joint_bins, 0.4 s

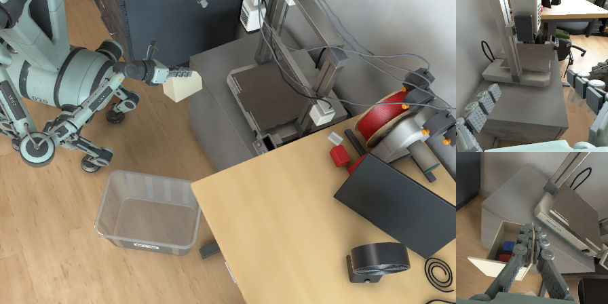R joints 59 42 -77 119 33 -43 20, 572 35 655, 58 62 -53, 81 -50 29, 2. L joints 98 -21 109 113 -36 -115 65, 609 294 758, 74 -56 -36, -55 -82 14, 116. Torso joints 152. Camera 850 -812 1794, -4 46 -88, 96 27 9

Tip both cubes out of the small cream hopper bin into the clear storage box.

116 165 110 140 101 140 91 0 128 128 128 128 128 128 128 255 128
